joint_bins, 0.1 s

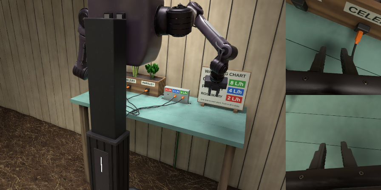R joints 101 -9 129 126 72 -38 -38, 385 -357 1020, 52 9 -85, 18 -98 0, 28. L joints 2 20 9 89 -30 -61 -137, 547 392 923, 46 15 -88, 30 -95 0, 28. Torso joints 895. Base. Camera -747 -494 1394, 83 43 -35, 47 -88 3

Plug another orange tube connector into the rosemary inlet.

128 128 128 128 128 128 128 66 125 130 125 130 138 124 134 66 128 128 128 128
